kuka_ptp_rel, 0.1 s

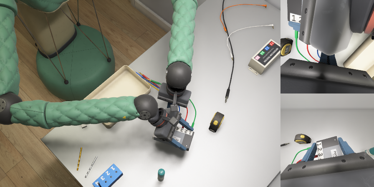R joints 72 45 -69 88 52 -52 -149, 1032 -268 110, 74 20 -64, 27 -96 1, 70. L joints 83 4 -78 64 81 -87 167, 921 -207 99, 5 -18 -98, -95 -31 1, 4. Torso joints 561. Camera 1190 -681 1289, -30 34 -89, 78 63 -3

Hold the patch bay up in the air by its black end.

R: GRIP(59.5)
L: GRIP(0.4)
